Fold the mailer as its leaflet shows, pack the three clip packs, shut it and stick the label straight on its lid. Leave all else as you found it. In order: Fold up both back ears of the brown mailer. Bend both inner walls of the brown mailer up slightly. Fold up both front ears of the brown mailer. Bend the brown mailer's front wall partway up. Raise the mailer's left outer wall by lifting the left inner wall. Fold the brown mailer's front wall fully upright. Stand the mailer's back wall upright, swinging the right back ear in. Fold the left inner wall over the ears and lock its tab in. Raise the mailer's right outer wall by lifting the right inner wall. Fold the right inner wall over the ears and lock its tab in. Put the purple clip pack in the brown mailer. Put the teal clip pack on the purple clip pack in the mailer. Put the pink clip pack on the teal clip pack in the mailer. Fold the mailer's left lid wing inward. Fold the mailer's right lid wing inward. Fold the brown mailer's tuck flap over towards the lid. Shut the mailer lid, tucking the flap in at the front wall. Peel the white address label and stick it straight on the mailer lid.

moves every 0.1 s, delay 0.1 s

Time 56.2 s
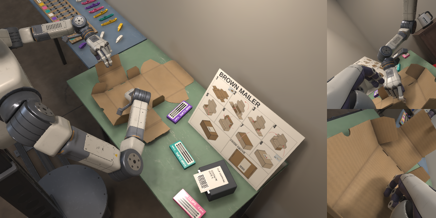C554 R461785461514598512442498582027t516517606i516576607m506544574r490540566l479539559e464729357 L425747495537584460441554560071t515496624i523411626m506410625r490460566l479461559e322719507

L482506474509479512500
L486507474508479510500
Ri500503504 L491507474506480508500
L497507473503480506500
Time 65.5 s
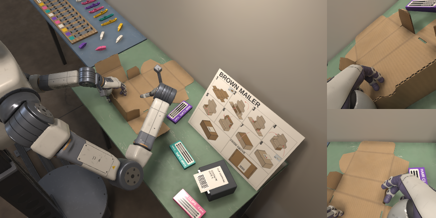C554 R483752452434567533571543555085t516493624i522604625m505582624r490540566l479539559e465727349 L437781472501600498419499441060t515489624i524408625m506419624r490458559l479460554e336747463

hold
Rt499499500
R504503503500501501500t500512501i501494500m500494499 Lr500500499l500499499
R506504507501504503500t500511501i500488500m500489499 Lt500496500
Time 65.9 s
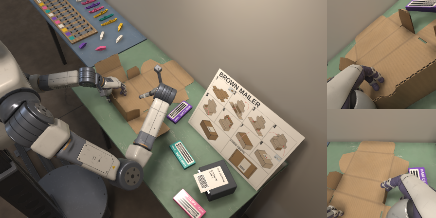C554 R483752452434567533571543555096t515488623i523604625m507605626r490540566l479539559e465727349 L437781472501600498419499441060t515489624i524408625m506419624r490458559l479460554e336747463

R508506511501508505500t500514501i500488500m500489500 Lt500498500i499507500m500500501
R511508516502512506500t500510500i500490500m500488500 Lt500499500i500506500m500499501r500500501l500501501
R513509519503515507500t500506500i500498500m500497500 Lt500499500r500501502l500501502
R513509520504516508500t501517499i500492500m500491499r500500498l500500498 Lt500499501i500505501r500501503l500501503
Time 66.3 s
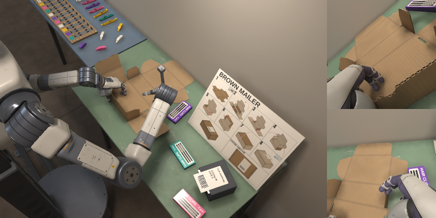C554 R485753456434562542574546548073t515503625i524591625m507593625r490540566l479539559e464729351 L438781472500600498419499441061t515490624i524408625m506419624r490458559l479459553e336747463

R514509520504517509500t500506500i500498500m500498500r500501500l500499500 Lt500499501m501498502r500501503
R514510520503516509500t501515499i500492500m500491500r500500498l500500499 Ll501501502
R514510521503516508500t499493500i500501500m500500501r500500501l500500501 Lt501494500i500507501m501500501
R513510521503517508500l500500501 Lt501491500i499508501m500501501l501500500
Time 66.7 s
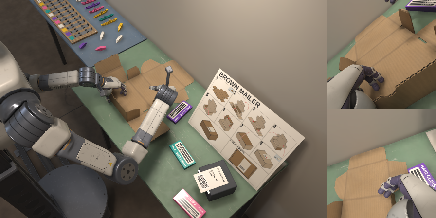C554 R490755465439551561578554533055t515515624i524585625m507586625r490540565l479539559e460732357 L437781472500600498419499441064t515492624i524408625m506419624r490459562l478460556e336747463

R511512519503516508500 Lr499500499
R507519513502511505500t500496500 Ll500499499
R502525506501505503500 Lr500499498
R499527502 Ll500500498
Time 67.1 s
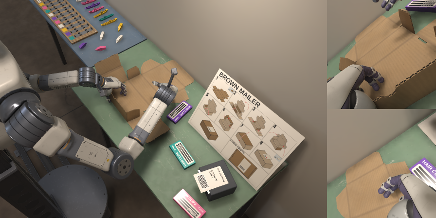C554 R494759472449542575577561519063t515508624i524586625m507587626r490540566l479539559e455735362 L437781472501600498419499441060t515489624i524408625m506419624r490459562l479460556e336747463

R498525500 Lr500499498l500500498
R495520498 Lt500496500r500499498
R492513495 Lt500498500i500507500m501500501
R492507494 Li500506500r500501500
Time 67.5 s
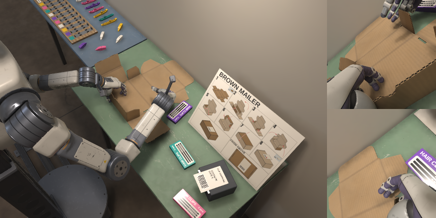C554 R491769471449541576577562518064t515507624i524586625m507587626r490540566l479539559e451738361 L437781472501600498419499441060t515489624i524408625m506419624r490458560l478460554e336747463

R493505494 Lt500499500m501499501r500501501l501500501
R494503496 Lt500499501r500501502l501500502
R495503498 Lt500499501i499505501r500500502
Rm498495499 Lt500499501m500498502r500500503l500500502
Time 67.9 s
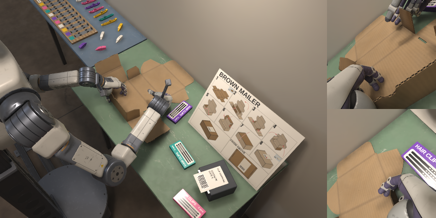C554 R487769469450541576577561518066t515507624i524586625m508590626r490540566l479539559e448740357 L438781472500600498419499441062t515491624i524408624m506419624r490459560l479460555e336747463

Rm497493499 Lt501494500i499507501m500500501r500500502
R500505500m497492499r500500501 Lt501491500i499508501m500501501r499500500
Rm496491500 Lr500500499l500500499
Rm496490500
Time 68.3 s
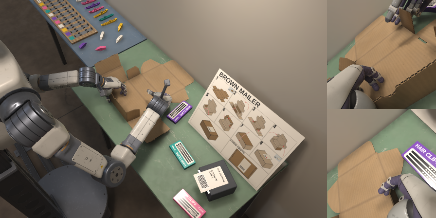C554 R487769468449541576578560519066t515507624i524586625m509591625r490540566l479539559e448740357 L438781472501600498419499441061t515490624i524408625m506419624r490459562l479460557e336747463

Rm496490500 Lr500500499
R498504499499500501500m495489500 Lr500500498l500500499
R497502497501499501500m495489499 Lr500499498l500499498
R495499494504498502500m495488499r499500500 Lt500497500i500507500m501500501r500499498
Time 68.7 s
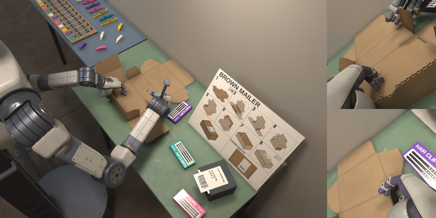C554 R487769468449541576578560520066t515507624i524586625m508590625r490540566l479539560e448740356 L438781472501600498419499441061t515489624i524408625m505419624r490459561l478460555e336747463

R493496491508496502500 Lt500498500m501499501
R491494489511496501500m496488500 Lt500499500i500506500l501501500
R488493488514498501500m496488500e488504475 Li499505501r500501501l501501501
R485494486515498501500m496487500r501500500e484504474 Lt501498501m500498502r500501502l501501502
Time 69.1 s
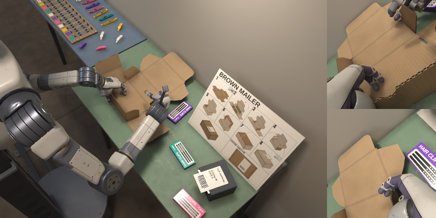C554 R485765465446532578578555531065t515507624i524586625m507589625r489540566l479539560e446740350 L437781472501600498419499441062t514491624i524408624m506419623r490458559l478459554e336747463

R483496484516497501500m496487499 Lt501498501r500501503l500500502
R481499483513497498500 Ll500500502
R480502483510497495500 Lt501493500i499507500m500500501
R478507484508497493500 Lt501491500i499508501m500501501r500500499l500500499
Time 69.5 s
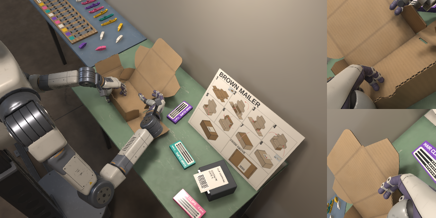C554 R477759457444515581579540547062t515507624i524586625m506582625r490540566l479539560e439742340 L437781472501600498419499441064t514493624i524408625m506419624r490459562l479460556e336747463

R478511485508498490500m497495500 Lt501491500r500499498
R479515487508499488500m497498500 L497522501
R482517489509499488500m497501500 Lr500499498l501499499
R487518493509500487500m497503500 Lt501497500i499507500m501500501l501499498
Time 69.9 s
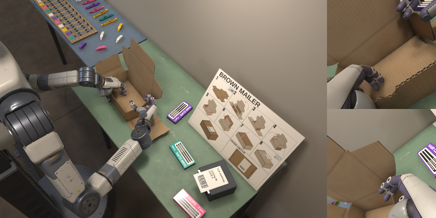C554 R468761450445514582583517553060t515507624i524586625m506578625r490540566l479539560e428744333 L437781472501600498419499442060t515489624i524408625m506419624r490459561l478460555e336747463

R492517497508500487500m497505501 Lt501498500i499506500
R496515500506500489500m497505501 Lt500499500m500499501l500501500
R499514502505500493500m497503501e488504510 L498523501t500500501i499505501r500501501l500501501
R501511503503500497500m497502500e496502505 Lr500501502l500501502
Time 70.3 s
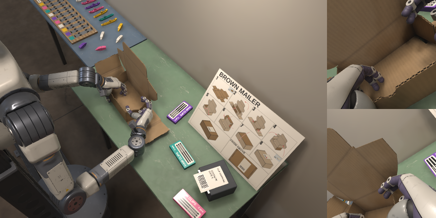C554 R464764448447514584584495554063t515507624i524586625m506584625r490540566l479539560e415747337 L437781472500600498419499442061t515490624i524408625m506419623r490458559l479459554e336747463

Lm500498502r500501503l500500502
R501509503t496499500 Lt501495500i499506500m500499501l500500502
Rt495499500m498499500 Lt501491500i499508501m500501501r499500500l501500500
Rt494499500
R501511503 Lr500499498
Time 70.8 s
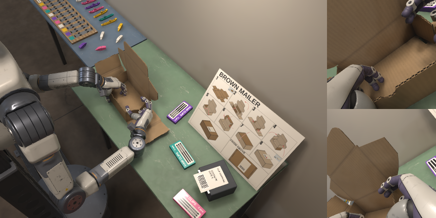C554 R464764448448513584584490554064t518508625i524586625m506588625r490540566l479539560e414747338 L437781472501600498419499442063t514491624i524408625m506419623r490459562l478460556e336747463

R500512502t493499499m498498500 Lr500499498l500499498
R500513502t492499499 Lt501497500i499507500r500499498
Rt491498499 Lt501498500i499506500m501500501
R501513503t489497499m497497499 Lt501499500m501499501
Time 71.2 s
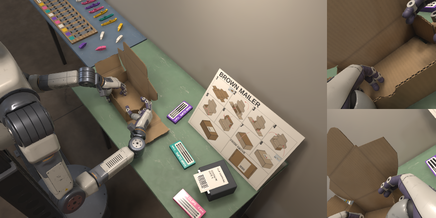C554 R464765448448513584584490554062t520510625i524586625m507588625r490540566l479539560e414747338 L437781472501600498419500442061t515490624i524408625m506419624r490458560l479459554e336747463

Rt488496499 Lt500499501i499505501r500500501l500501501
Rt487496499 Lt500500501r500501502l500501502
Rt486496499m496498500 Lm500498502r500501503
Rt486496498 Lt501495500i499506500m500500501l501500502
R500514502t485496498 L497520501t501491500i499508501m500501501r500500501l501500500
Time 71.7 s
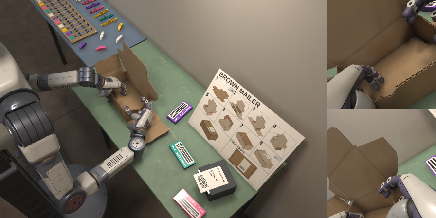C554 R464765448448513584584490554062t519509625i524586625m507586625r490540566l479539560e414747338 L437781472501600498419499441064t514493624i524408625m506419624r490459561l478460556e336747463

Rt484496498m496499501 L496515500r500499499
Rt483495498 L495499499
Rt482496498 L493478497r500499498l500500499
L493456496t500505500m500497501r500501500l500500501e511497507
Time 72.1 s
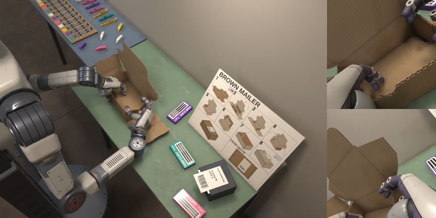C554 R464765448448513584584490554063t519508624i524586625m507585625r490540566l479539560e414748338 L437781472499600498419498441059t515487624i524408625m506418624r490459562l479460556e336747463

R499514500t481498497 L493445495r500500502e515492521
R499513500 L493455500500506501500r500500503e509491527
Rt480498497m495500500 L497479504500507500500r500500503l500500502e502494517
R499513500 L500496503
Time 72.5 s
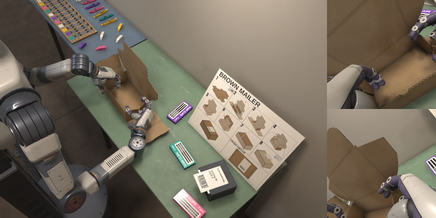C554 R464764449448513584584491554064t518507624i524586625m507585626r490540566l479539560e414747338 L432760470496600497417495444058t515490624i523416626m506416625r490459563l479460557e340745470

Rt480498498 Lt500501500r500500502l500500502
Rt480499497m496500500 L502500501500501500500r500501501
L500487512500515498500r500501501
R500513500t492501499i500499500m499499500 L498471524499533495500
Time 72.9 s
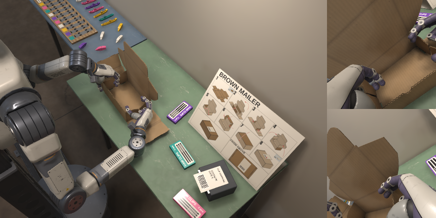C554 R464764449448513584584491554065t516506625i524586625m506586626r490540566l479539560e414747338 L432758470496600497416495447060t515490624i523416626m506416625r490459565l478460559e340745472

Rt497506500i500496500m500497499r500500498l500500498 L496470526499538493500l501501501
Rt498507500m500496499r500500497l501500497 L494479523500533493500
Rt496505500i500498500m498498500 L494486520500529494500
Ri500501500r500500497l501501497 L495489519499528495500
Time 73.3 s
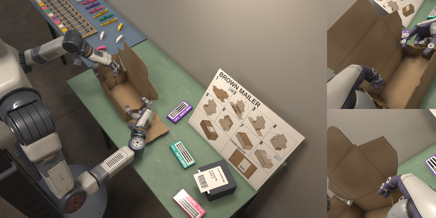C554 R464765449448514584584491554060t521509625i524583625m509585625r490540565l479539558e414747338 L430747480503600498400503493060t515491624i523416626m506416625r490460566l479461560e331736489

R500510501t494501500m497500500r500500497 L494491521499527495500
R500511501t493500500i500502500r499501498l500501499 L493491524499528494500
R500512501t493499500m497500500l500500501 L490495528497527493500e488484515
R500512501r500501501 L487499535495526491500e489489509
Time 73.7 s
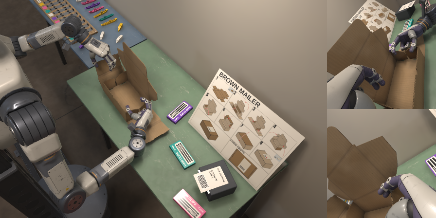C554 R464765449448514584584490554059t523510625i524584625m509585625r490540561l479540555e414748338 L427742488510599495407511534060t515491624i523416626m506416625r490460566l479461560e325726501

R500512501499500501500t492499500i500501500r500500502l500499502 L483505544491524488500e490493505
R500512501 L479511550488522487500e497496504
L478514553488520486500
R500512501t491499500r500500501l500500501 L480514551488518487500
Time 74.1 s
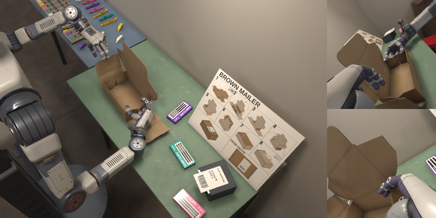C554 R464766449448514584584490554061t524510625i524585625m510586625r490541563l479539557e414748338 L419743505522595478428531562060t515491624i523416626m506416625r490460566l479461560e321723504

L485512541490515490500
Rr500500501 L490510530493511492500
Rt491499500 L495506516496506496500
L499503505499503500500
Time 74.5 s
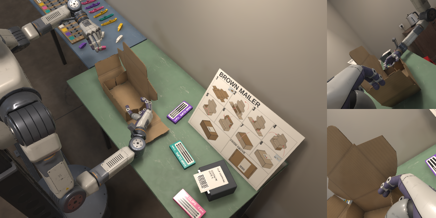C554 R464766449448514584584490554061t524509625i524585625m510586625r490540564l478539558e414748338 L412747521530586460448550569060t515491624i523416626m506416625r490460566l479461560e330721507

hold
hold
R500512501
Rm496500500r500500501l501500501
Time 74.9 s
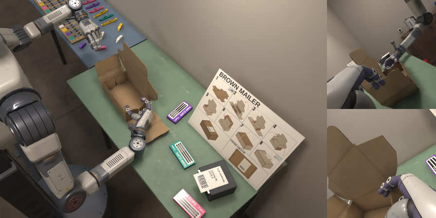C554 R464766449448514584584490554061t525509625i524585625m510586625r490540564l478539558e414748338 L411747523530585457451553570060t515491624i523416626m506416625r490460566l479461560e331720507

L502502502
L503502502
hold
hold
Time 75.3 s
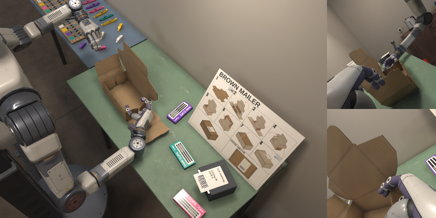C554 R464766449448514584584490554062t525509625i524585625m510586625r490540565l479539559e414748339 L411748524530585457451553570060t515491624i523416626m506416625r490460566l479461560e331720508

L502507500499500499500t500496500i500502500m500504500
L503513499498500498500t500488500i500511500m500512500
L504518498496500498500t500488500
L505522497495500498500t500496500i500505500m500505500
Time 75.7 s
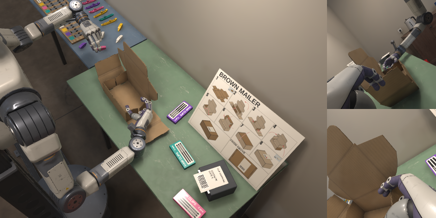C554 R464766449448514584584490554062t525509625i524585625m510587625r490540565l479539559e414748339 L411750523532584456452554569052t515487624i523419626m506420625r490460566l479461560e332721507

L507525495494500497500t500497500i500504500m500502500
L509526491493500495500i500504499m500502499
L513520484492500494500t501490498i500508498m500506498r500499498l500499498
L518513477491500494500t500497499i500503499m500502499r499500500l500500499
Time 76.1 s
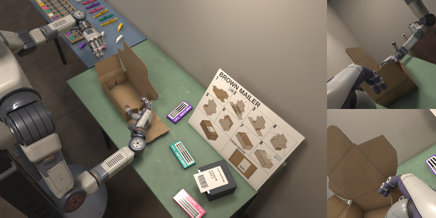C554 R464766449448514584584490554062t525509625i524585625m510587625r490540565l479539559e414748339 L414759520536578448456563564037t515480624i523428626m506427625r490460566l479461560e337724504

L519501476t500501500i500498500m500499501r500500501l500500501
L518491477498500499500r500500501l500500501
L517486478
L518486478e496505494
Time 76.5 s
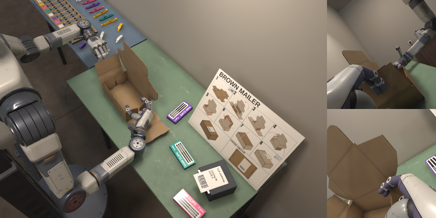C554 R464766449448514584584490554062t525509625i524585625m511587625r490540565l479539559e414748339 L420761511540571443460570558033t515477624i523430625m506429625r490460566l479461560e340729498

L518490478
L518495477
L519500476
L518504478
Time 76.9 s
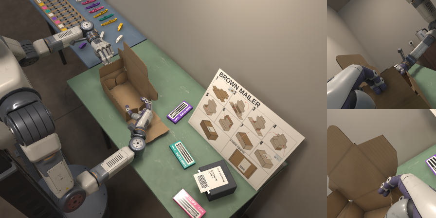C554 R464766449448514584584490554062t525509625i524585625m511587625r490540565l479539559e414748339 L428755499540571442460570558035t515478624i523428625m506428625r490460566l479461560e339732495

L512512486
L506519495
L502521501i501500501
L501519503
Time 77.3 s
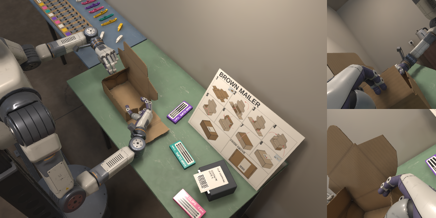C554 R464766449448514584584490554062t525509625i524585625m511587625r490540565l479539559e414748339 L433759493541571442460571558035t515478624i523428625m506428625r490460566l479461560e342734492

L502516500
L505515496
L506515495501500501500i499501499m500504499
L505515495502500502500i499501499m500504499
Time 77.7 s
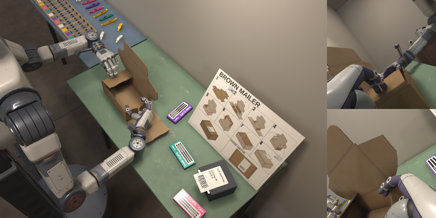C554 R464766449448514584584490554062t525509625i524585625m511587625r490540565l479539559e414748339 L433765492541570442460571558037t515479624i524427626m506426626r490460566l479461560e344735490

L505512495507500506500
L506508495513500509500i500502500
L505505496517498509500i500502500m500503500
L504503496518497507500t500499500i500501500m500501500
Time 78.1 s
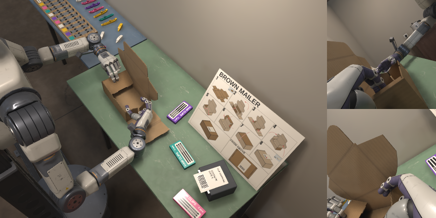C554 R464766449448514584584490554062t525509625i524585625m511587625r490540565l479539559e414748339 L435769490536578449456562565036t515479624i524427625m506428625r490460566l479461560e343735490

L504503496518496505500t500494499i500502500m500502500r500500499l500500499
Rr500500499 L504503497518496503500t500489498i499504499m500503499r500500497l500500497
Rl500500499 L503504497518496501500t500491498i500503499l501500497e484498503
L503506497518496499500t500491499i500503500m500503500r500500497
